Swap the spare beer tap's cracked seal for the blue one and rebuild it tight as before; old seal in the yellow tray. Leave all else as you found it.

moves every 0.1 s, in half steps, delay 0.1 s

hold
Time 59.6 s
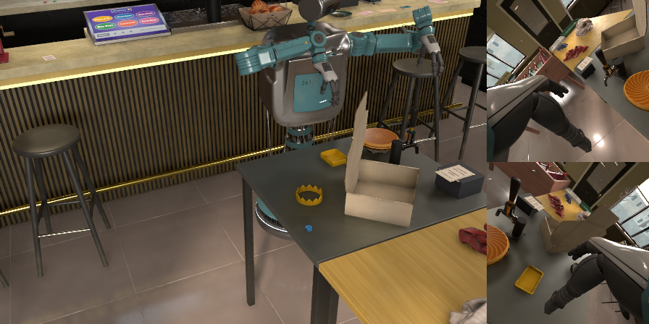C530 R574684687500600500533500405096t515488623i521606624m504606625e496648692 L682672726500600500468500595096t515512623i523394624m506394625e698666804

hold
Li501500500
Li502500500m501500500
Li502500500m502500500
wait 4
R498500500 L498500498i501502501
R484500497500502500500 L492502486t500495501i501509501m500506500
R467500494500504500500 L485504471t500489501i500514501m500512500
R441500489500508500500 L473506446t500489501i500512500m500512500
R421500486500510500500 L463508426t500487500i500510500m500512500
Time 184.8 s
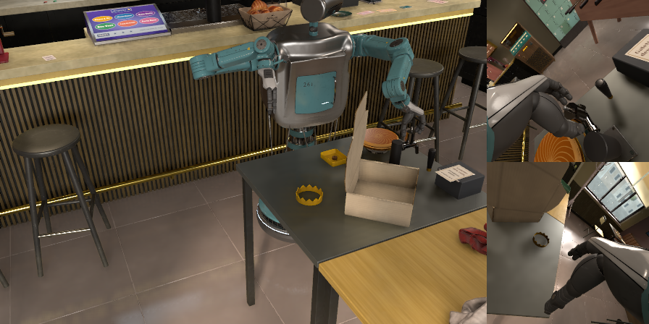C530 R516684671500600500507500400096t515488623i521606624m504606625e448660716 L654716669499600500408499461054t516488625i524419625m506419625e651654728

Lt500488500i500512500m500512500
Lt500489500i500512500m500512500
Lt500490500i500505500m500505500
Lt500496500i500499500m500499500
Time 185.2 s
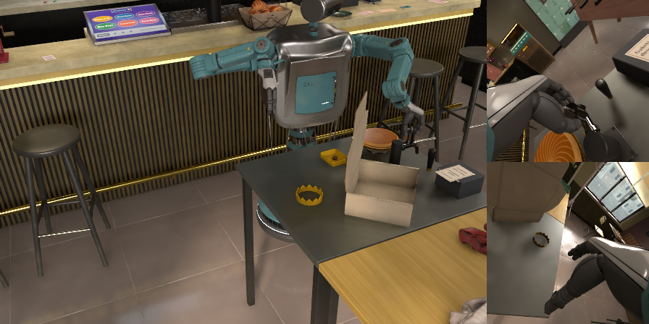C530 R516684671500600500507500400096t515488623i521606624m504606625e448660716 L654716669499600500408499461030t515476625i524431626m506431626e651654728

Lt501488496i499506498m500507497
Lt503473490i498515496m500515494
Lt505461482i497523492m499522490
Li497521493
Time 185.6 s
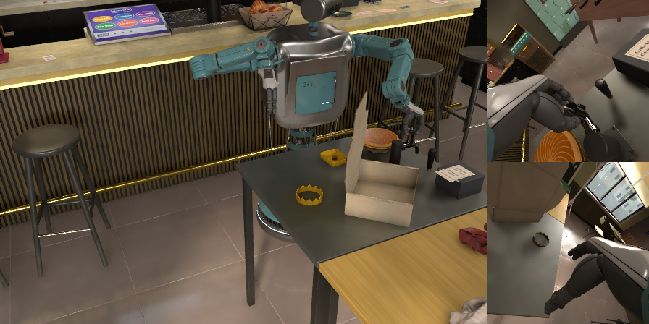C530 R516684671500600500507500400096t515488623i521606624m504606625e448660716 L654716669499600500408499461027t515474624i525432625m506432625e651654728

L500500500500512500500t505461483i496521493m499522491e505484505
L500498500500536500500
L500498498500564500500i496522493
L500500498500586500500t503464484i497521493m501520491
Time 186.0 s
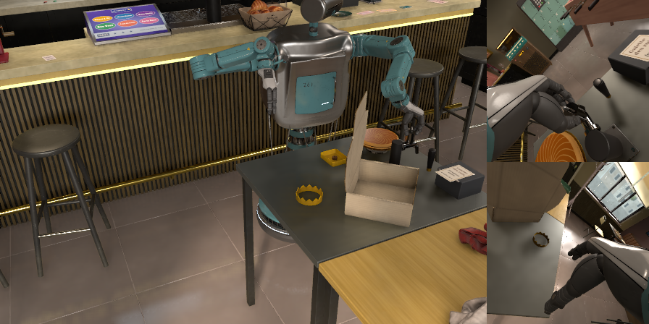C530 R516684671500600500507500400096t515488623i521606624m504606625e448660716 L654716669499600500403499478026t517473624i524433625m504433625e656650731

L500500498500598500500t502466486i498519494m501518493
L500500498500602500500t501469488i498517494m501516493e573472558
L500500498500602500500t501471489i497515495m500515494
L500500498500602502500t501474491i497514496m500514494
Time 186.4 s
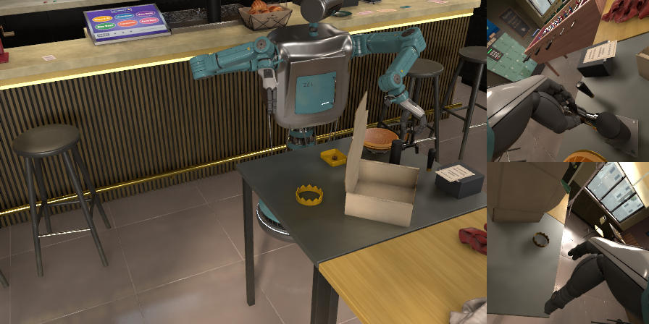C530 R516684671500600500507500400096t515488623i521606624m504606625e448660716 L654716670500600501407500537026t516474624i525434625m506433625e667645739

L500500498500602502500t502475492i498513497m500513495e568504563
L500500498500602500500i498512496
L500500498500598500500e546510549
L500500498500590502500t501475492m500512495
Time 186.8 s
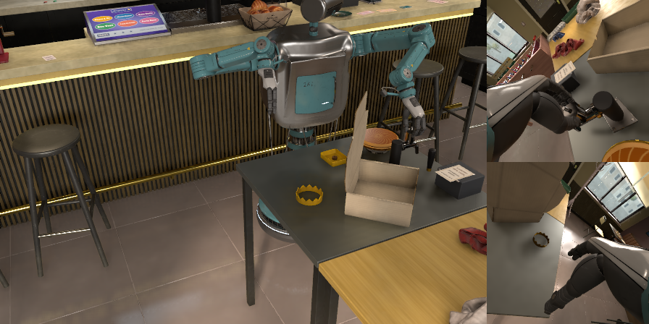C530 R516684671500600500507500400096t515488623i521606624m504606625e448660716 L654716670500600501457499590027t515475624i525434626m506433625e680646751

L500498498500582502500t502471490i498514496m500514494
L500498498498578500500t503466487i497516495m500516493
L500500498498578500500t503464485i497517494m500517492
L500498498500578500500m500517493e511570496
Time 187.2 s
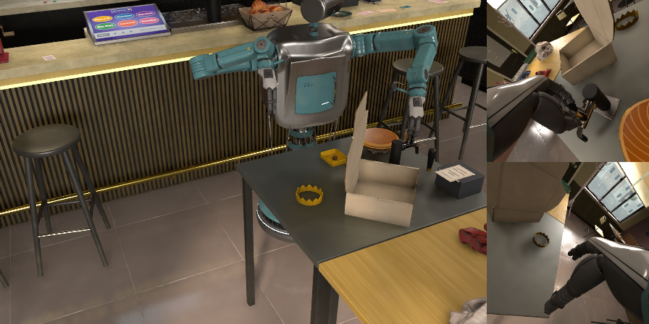C530 R516684671500600500507500400096t515488623i521606624m504606625e448660716 L654716670500600501523499597026t516475624i524434625m506434625e687652758

L500498498500584500500t502465486e500586480
L500500498500586500500
L498500498500560502500t501466487m499516493
L498500498500526502500t500468488i498516495
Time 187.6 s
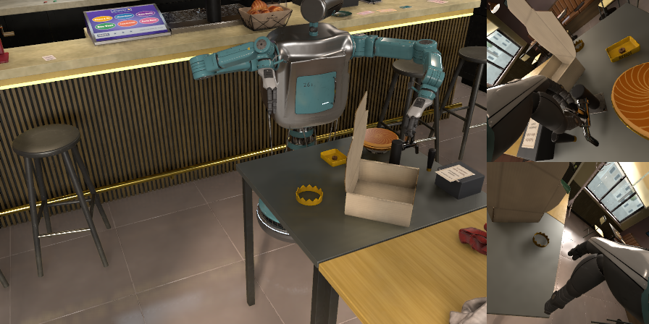C530 R516684671500600500507500400096t515488623i521606624m504606625e448660716 L654716670501600500569499573026t517475624i524434625m506434625e686664755

Lt500469489i498515495m499515494
Lt500470489m500514494
Lt499471490
L500500500
Li497514496
hold
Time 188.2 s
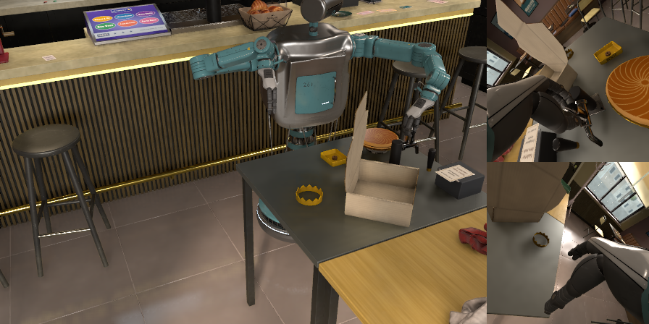C530 R516684671500600500507500400096t515488623i521606624m504606625e448660716 L654716670500600500576500564026t517475624i524433625m506434625e685666753

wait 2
L500500498500524500500
L500500498500552500500
L500502498502574500500t497471489i498516495
L498502502502582500500
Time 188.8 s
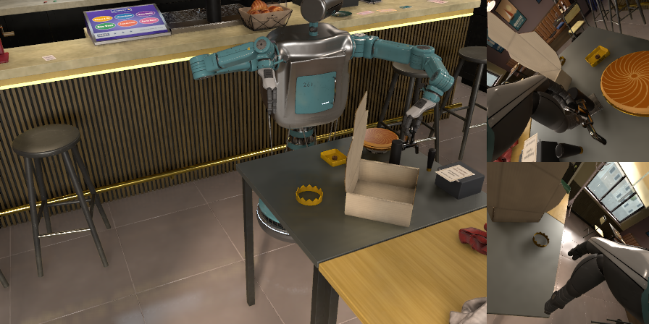C530 R516684671500600500506500400096t515488623i521606624m504606625e448660716 L655716669500600499589500545026t521474624i524432626m505435625e683667750

L495500503502558500500t491471489i498519494
L500500502500496500500t488467487i498522493m501513494
Lm501511495
Lt490467486
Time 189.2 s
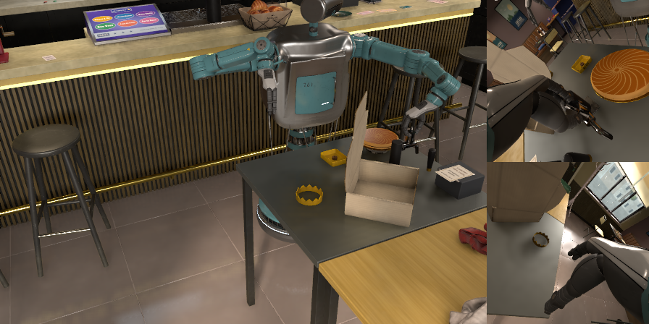C530 R516684671500600500507500400096t515488623i521606624m504606625e448660716 L655716668499600498596501528025t520473624i525431626m505436625e676669743

Lm501513494
hold
L499498504t498471489i496519494m500511495
Lt505490498i498508498m500504498
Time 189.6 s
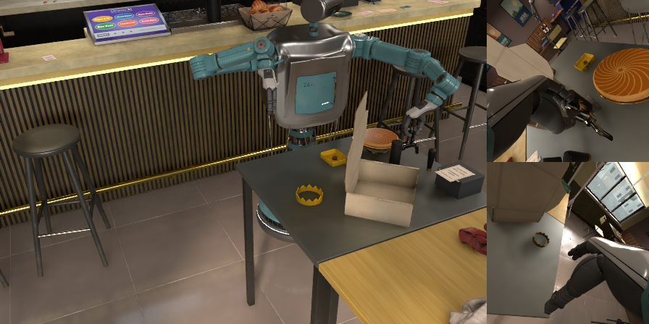C530 R516684671500600500506500400096t515488623i521606624m504606625e448660716 L655716668499600498596501528017t505467621i526432626m506438624e676669743

Lt511512504i500498500m499496501
L503498509t510516505i501496500m500494502
Lt511513504i500497500m500494501
Lt507506502i500498500m500496501
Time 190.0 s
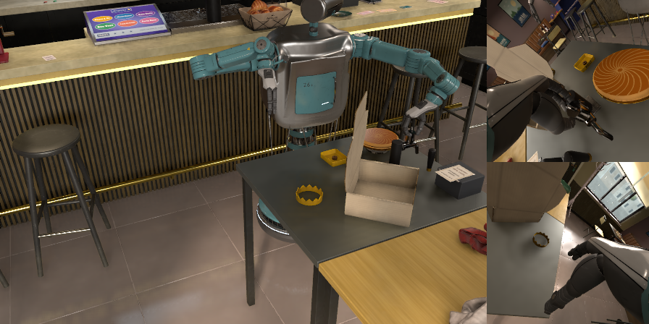C530 R516684671500600500507500400096t515488623i521606624m504606625e448660716 L655716668500600498596501527025t509472623i526429626m505436624e676669742

Lt504505501i500497500m500496500
L500490502502496500500t503509500i499493499m500490500
L502474502502490498500t502507500i499496499m501489500
L509458504502480498500i499498500m501493501
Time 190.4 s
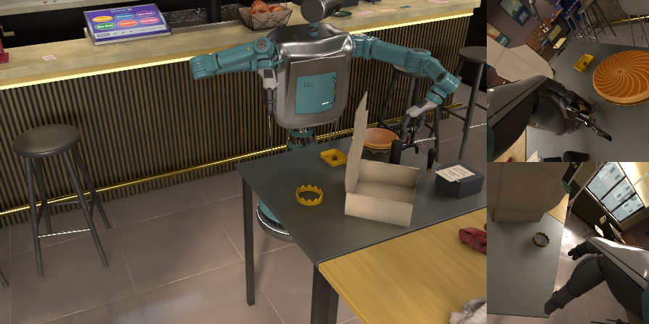C530 R516684671500600500507500400096t515488623i521606624m504606625e448660716 L655714669500600499596501529039t515480624i525424625m505428625e676669743

L523448506502468498500t500501500i499501500m501498500
L541458511500448500500m500501500e549472558
L558478519500430500500m500501500e559476576
L564494518500418500500e555484579
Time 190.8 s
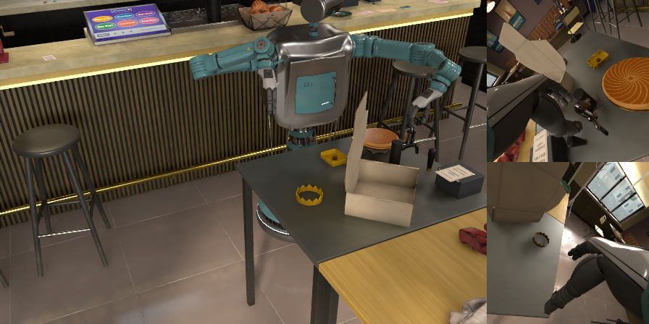C530 R516684671500600500507500400096t515488623i521606624m504606625e448660716 L663706671501600501579499561044t515483624i524424625m506424625e686662754

L563500509500414500500e541484568
L550500493500414500500e522478545
L534500472498414500500
L511500449498414500500
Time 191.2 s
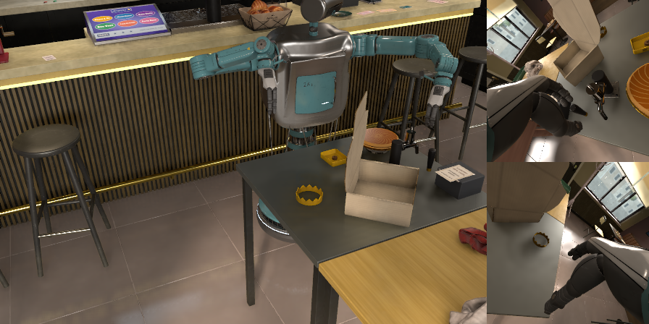C530 R516684671500600500507500400096t515488623i521606624m504606625e448660716 L673706671501600501536499593044t515483624i524424625m506424625e691659763

L494502432498414500500
L486512430500414500500
L485526438500414500500e441482424
L489544457498416498500
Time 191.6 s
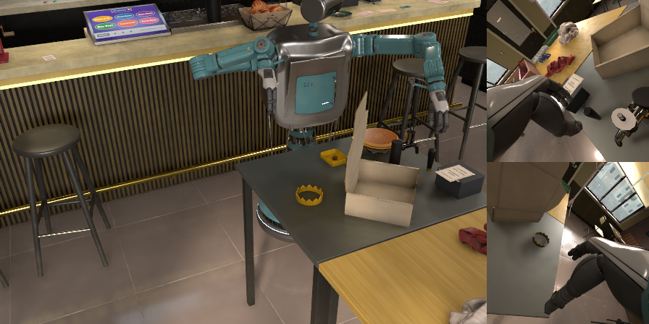C530 R516684671500600500506500400096t515488623i521606624m504606625e448660716 L672707658500600501475499597044t515483624i524424625m506424625e685655754

L494560477498420498500
L497562491498438498500
L500546498498462500500
L500526500500482500500
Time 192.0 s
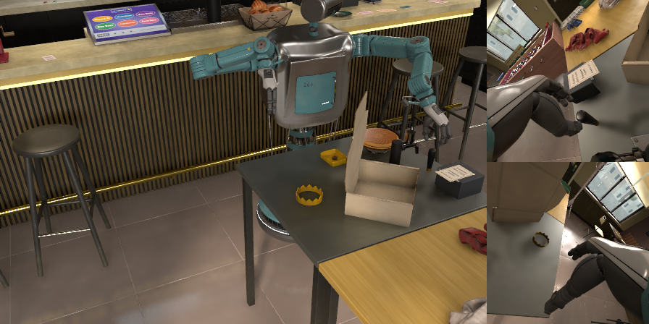C530 R516684671500600500507500400096t515488623i521606624m504606625e448660716 L671719654501600501432500573044t515483624i524424625m506424625e675656742

hold
hold
hold
hold
L502514500t500497500i500503500m500503500
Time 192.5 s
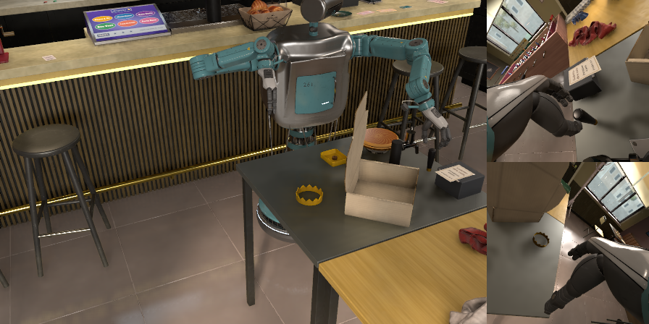C530 R516684671500600500507500400096t515488623i521606624m504606625e448660716 L671721654501600501429500570044t515483624i524424625m506424625e673658740

L502530498498500500500t501491499i500504500m500505499
L502538498t500499500i500501500m500502500
L500534500t500493499i500504499m500504499
L500522500t500502501i500499500m500499500
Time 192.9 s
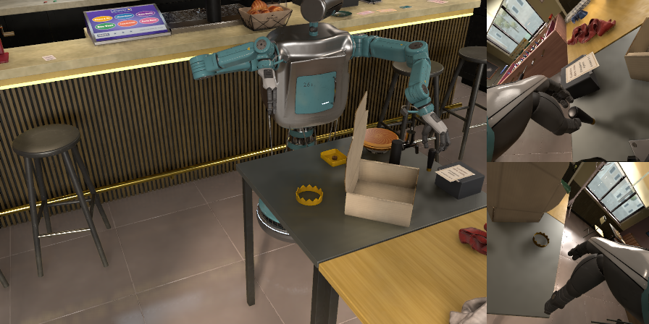C530 R516684671500600500507500400096t515488623i521606624m504606625e448660716 L672727653501600500429501570036t515478624i524427625m506428625e673662740

hold
Lt500503501i500498501m500498501
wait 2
Lt500495500i500505500m500505500
Li500511500m500510500
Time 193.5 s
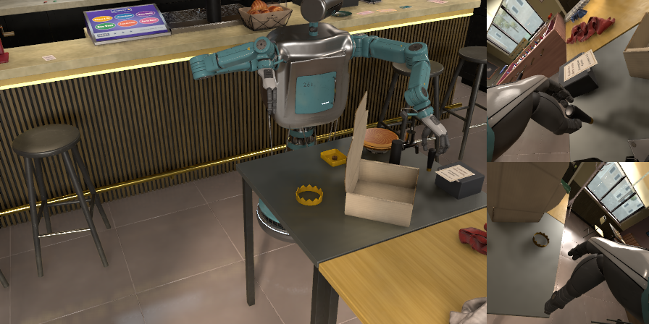C530 R516684671500600500507500400096t515488623i521606624m504606625e448660716 L672728653501600500429501570036t515478624i524427626m506428625e673662740

Lt500495500i500506500m500505500
Lt500495500i500506500m500506500
hold
Lt500496500
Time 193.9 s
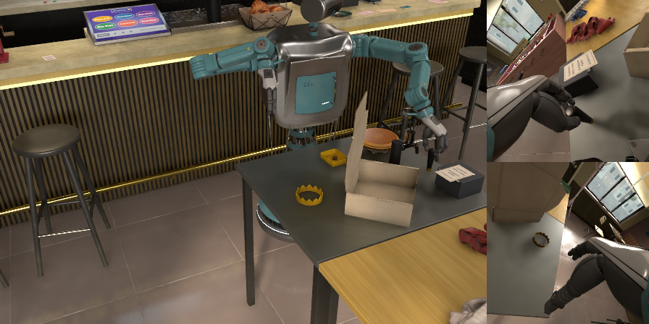C530 R516684671500600500507500400096t515488623i521606624m504606625e448660716 L672728653501600500429501570023t515473625i524435626m506435626e673662740

Lt500494499i500503499m500503499
Lt501487496i499506498m500506497
Lt501483494i499509497m500508496
Lt501484495
L500492500t501482494i498510497m500510496
L500480500t501482495
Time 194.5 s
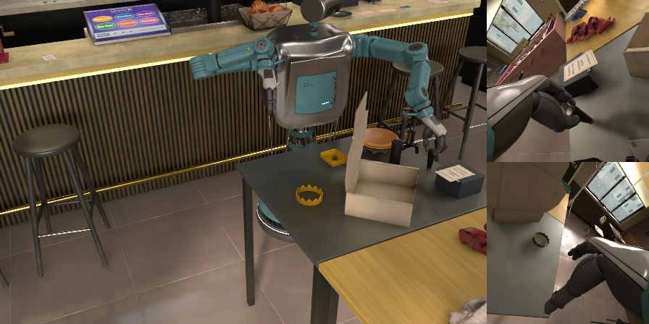C530 R516684671500600500507500400096t515488623i521606624m504606625e448660716 L672729653501600500429501570020t516471624i524437625m506436625e673662740

L500470500e501478504
L500468500
L500474500
hold
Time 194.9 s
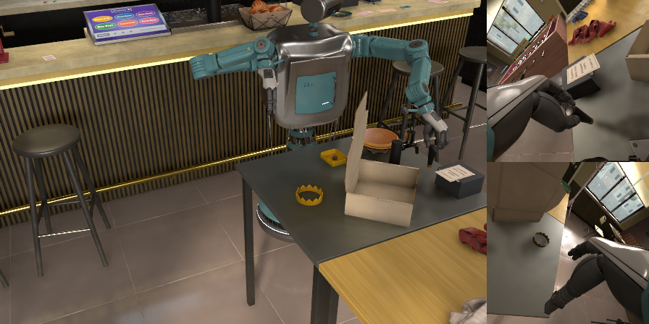C530 R516684671500600500507500400096t515488623i521606624m504606625e448660716 L672723653501600500429501570020t515471624i524438625m507436625e673659741

hold
hold
L500482500500494502500t502483495i499508498m499509497
L500458500500490502500
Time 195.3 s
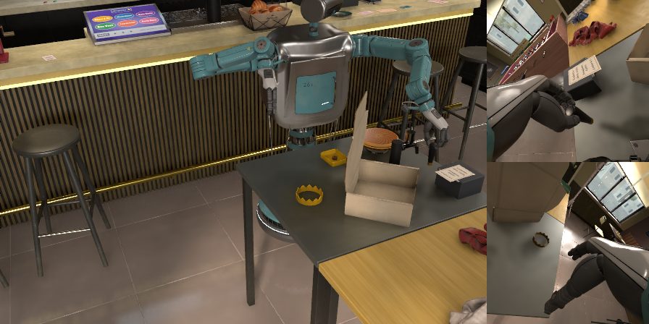C530 R516684671500600500507500400096t515488623i521606624m504606625e448660716 L672722654501600500429500570020t515471624i524438625m507436625e673659741

L500424502500480500500
L501400504500472500500t501484496m499508497
L502384511500464500500t501486496i499507498m500507497e474442495
L504382521502458500500t501487496e469438494
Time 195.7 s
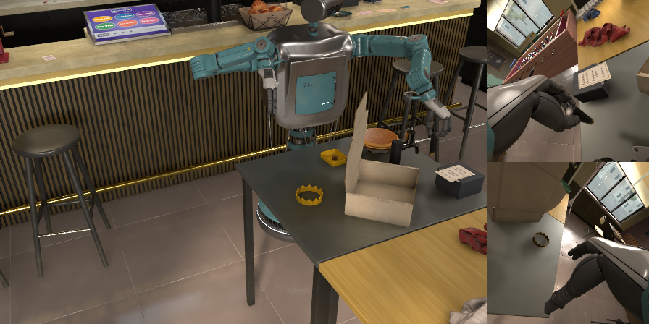C530 R516684671500600500507500400096t515488623i521606624m504606625e448660716 L672705654500600500418500557020t516471624i524437626m506436625e670649740

L508392544502460500500t501488497i499506498m500506498e489444514
L508412567502466500500t501489497e514450535
L489450581500464500500e522462536
L458482576500458500500e505474517
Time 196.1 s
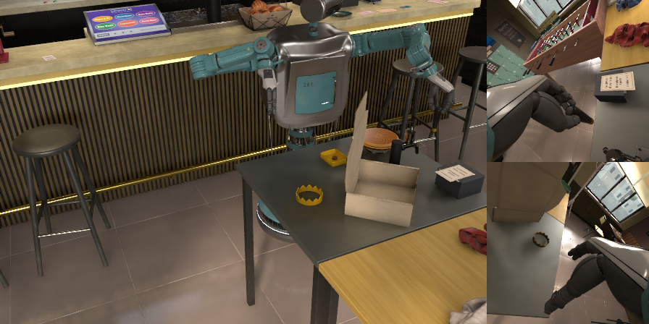C530 R516684671500600500507500400096t515488623i521606624m504606625e448660716 L673686663499600500407500536020t516472624i524438625m506436626e670641743

L424500537502458500500
L407504495504464501500t501487496e426488450
L426514483504478501500e431492455
L458518486500490500500e460498474
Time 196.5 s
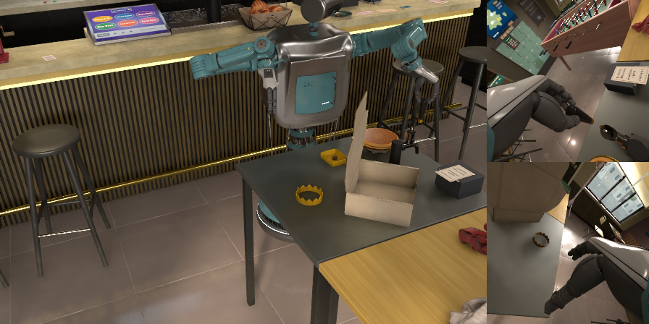C530 R516684671500600500506500400096t515488623i521606624m504606625e448660716 L660684671499600500400499508020t516472624i524438625m506436626e664637740

L485514495500496500500t501485496i499507498m500508497
Lt502483495i498508497m500509496
Li498509497
hold
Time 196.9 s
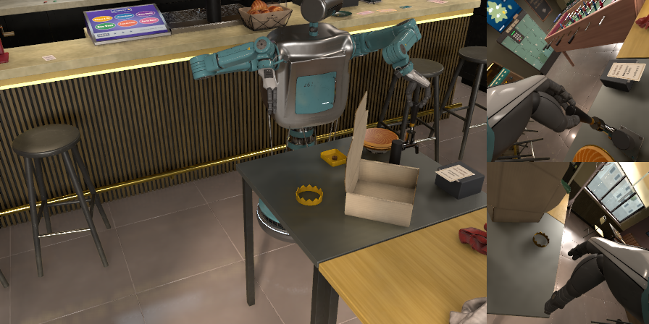C530 R516684671500600500507500400096t515488623i521606624m504606625e448660716 L654686669500600501400500503020t516471624i524438625m507437625e658637737

Lt502482495
hold
hold
hold
L502500502
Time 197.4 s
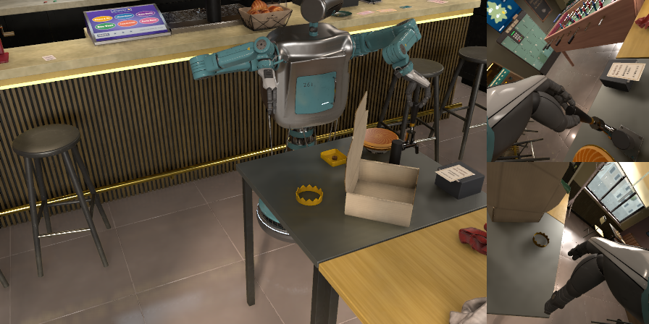C530 R516684671500600500507500400096t515488623i521606624m504606625e448660716 L654686669499600501400499503020t516471624i524438625m507437625e658637737

L502502502500500498500
L502504500t501483495i499508498
L500508500
L500510500
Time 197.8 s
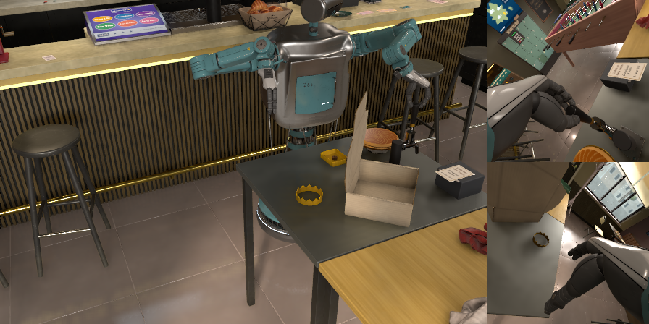C530 R516684671500600500507500400096t515488623i521606624m504606625e448660716 L655687670500600501400500503020t516471624i524438625m507437625e659637737

L500510500t501484496m499508497
L500510500t501485496i498507498
L500510500t501486496m500507497
L500510500t501487496i499506498
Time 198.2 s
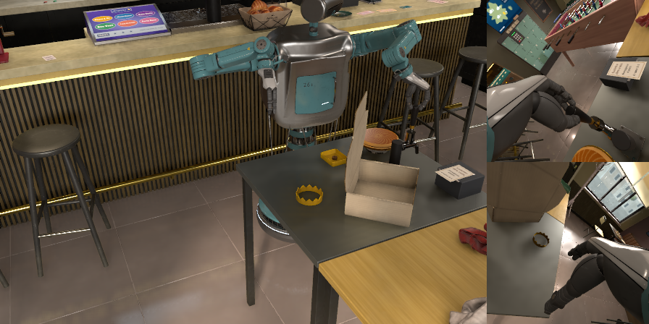C530 R516684671500600500507500400096t515488623i521606624m504606625e448660716 L655689670500600501400500503020t516471624i524437626m506437625e659638737

L500510500t500488497m500506498
L500500500t500487497
Lt501485496i499506498
hold
